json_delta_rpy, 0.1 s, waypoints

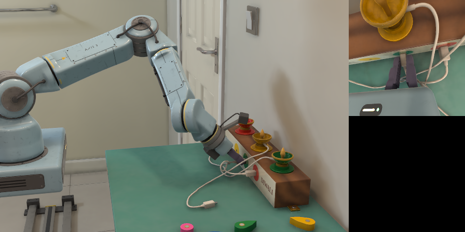R 653 -172 43, 72 0 -69, 1 -100 1, 13. Camera 277 -1261 533, 17 94 -31, 98 -18 -1

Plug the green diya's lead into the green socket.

{"arm": {"position": {"x": 1.0, "y": -0.1, "z": 0.0}, "rotation": {"roll": 0.5, "pitch": -0.4, "yaw": 0.0}, "grip": 0.34}}
